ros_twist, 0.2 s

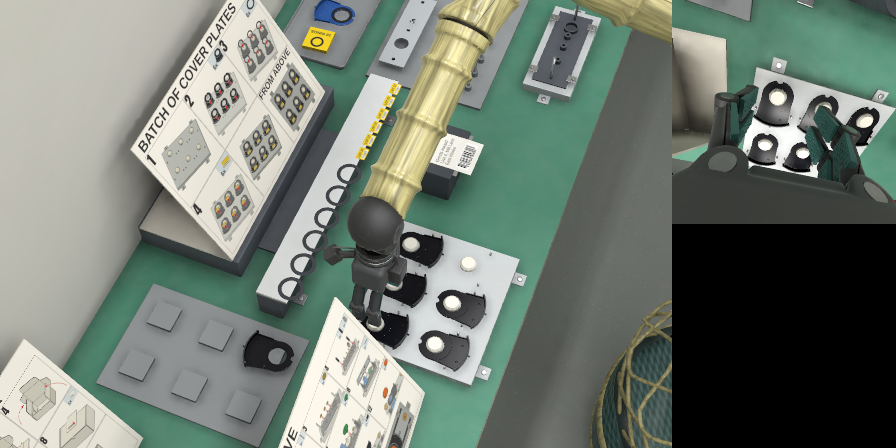R 792 9 98, 0 0 -100, -45 -89 0, 73. Base. Camera 840 899 1716, 1 -54 -84, -100 5 -4

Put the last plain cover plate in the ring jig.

twist: {linear: {x: 0.002, y: 0.058, z: -0.002}, angular: {x: 0.00, y: 0.00, z: 0.07}}
gripper: {position: 0.073}
cmd_vel: {linear: {x: -0.009, y: 0.000}, angular: {z: -0.05}}
